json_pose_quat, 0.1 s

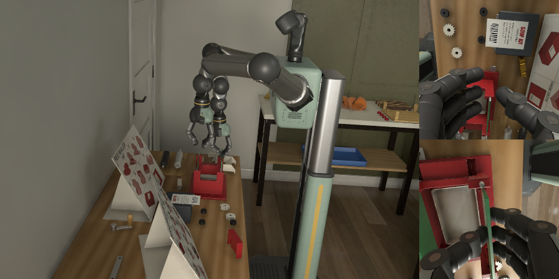R 342 48 163, -13 1 -99, -99 1 13, 0, tips 0 -8 144, 23 7 146, 0 7 146, -23 7 146. L 436 301 307, 0 -1 -100, 100 0 0, 14, tips 0 17 145, 23 -15 146, 0 -15 146, -23 -15 146. Base. Camera 385 1876 909, 1 -94 -35, -100 -3 6
{"right": {"position": [0.342, 0.048, 0.163], "rotation": [0.043, 0.703, -0.708, -0.049], "gripper": 0.000, "thumb": [0.000, -0.008, 0.144], "index": [0.023, 0.007, 0.146], "middle": [0.000, 0.007, 0.146], "ring": [-0.023, 0.007, 0.146]}, "left": {"position": [0.436, 0.301, 0.307], "rotation": [0.001, 0.708, 0.706, -0.005], "gripper": 0.014, "thumb": [0.000, 0.017, 0.145], "index": [0.023, -0.015, 0.146], "middle": [0.000, -0.015, 0.146], "ring": [-0.023, -0.015, 0.146]}, "base": [0.000, 0.000, 0.000]}

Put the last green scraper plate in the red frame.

{"right": {"position": [0.342, 0.048, 0.155], "thumb": [0.000, 0.024, 0.122], "index": [0.023, -0.013, 0.135], "middle": [0.000, -0.011, 0.137], "ring": [-0.023, -0.012, 0.135]}, "left": {"rotation": [0.002, 0.708, 0.706, -0.004]}}
